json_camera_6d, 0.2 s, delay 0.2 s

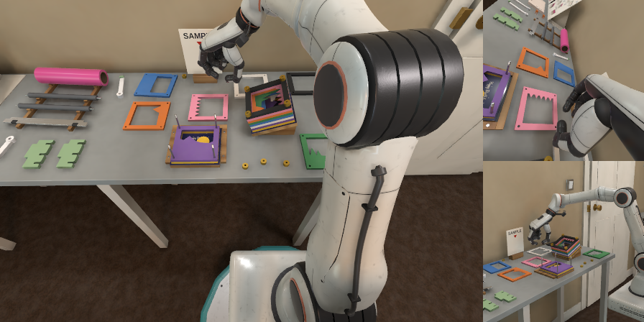R -60 -259 741, 3 54 84, -90 -35 26, 10, tips 24 44 155, 25 89 157, 9 62 105, -14 57 94, -30 55 85. Base. Head 0 54. Camera 1329, 0 -58 -81
{"arm": {"position": [-0.060, -0.259, 0.741], "rotation": [-0.433, 0.764, -0.477, -0.901, -0.348, 0.260], "gripper": 0.010, "thumb": [0.024, 0.044, 0.155], "index": [0.025, 0.089, 0.157], "middle": [0.009, 0.062, 0.105], "ring": [-0.014, 0.057, 0.094], "little": [-0.030, 0.055, 0.085]}, "base": [0.000, 0.000, 0.000], "head": [-0.001, 0.949]}

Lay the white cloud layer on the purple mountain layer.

{"arm": {"position": [-0.027, -0.279, 0.795], "rotation": [-0.073, 0.858, -0.508, -0.997, -0.059, 0.044], "gripper": 0.009, "thumb": [0.024, 0.044, 0.155], "index": [0.025, 0.089, 0.156], "middle": [0.009, 0.062, 0.105], "ring": [-0.014, 0.057, 0.094], "little": [-0.030, 0.056, 0.084]}, "base": [0.000, 0.000, 0.000], "head": [-0.001, 0.948]}
